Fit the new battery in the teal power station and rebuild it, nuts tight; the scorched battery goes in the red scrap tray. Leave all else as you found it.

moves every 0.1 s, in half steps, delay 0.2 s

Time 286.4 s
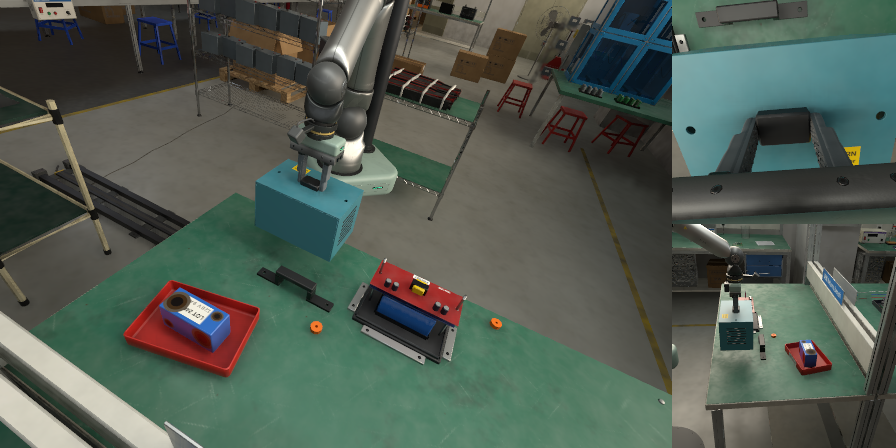C539 R504601406500600500410500544048e526505486

R574446448
R577456445
R580464441
R582470442
R584476442
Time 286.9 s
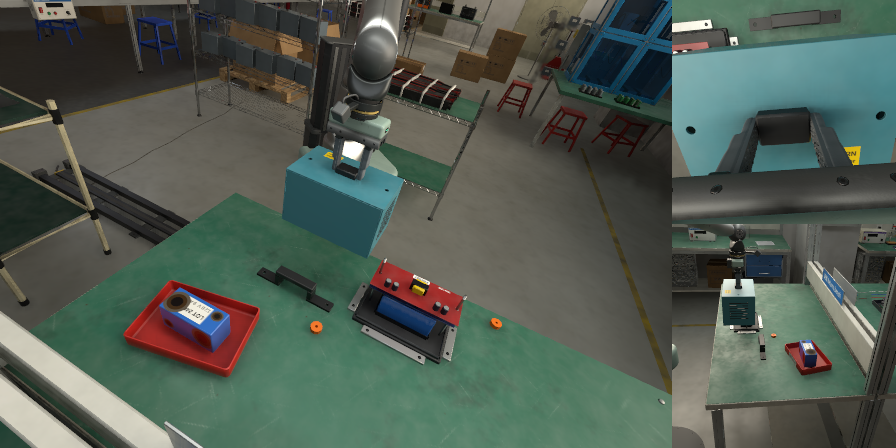C539 R524585393500600500410500544048e532507479

R584480440
R585482438
R584484440
R586488440
R582492440
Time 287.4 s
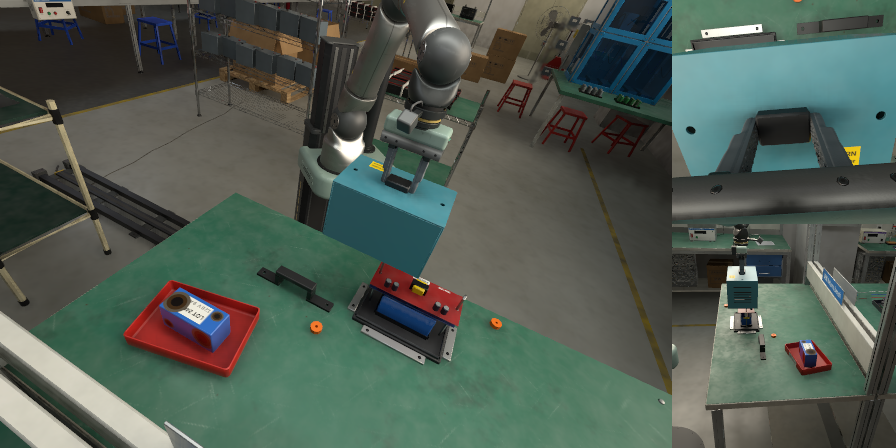C539 R548579376500600500410500544048e542513464

R573502446
R558516459
R534534476
R512552492
R502564500
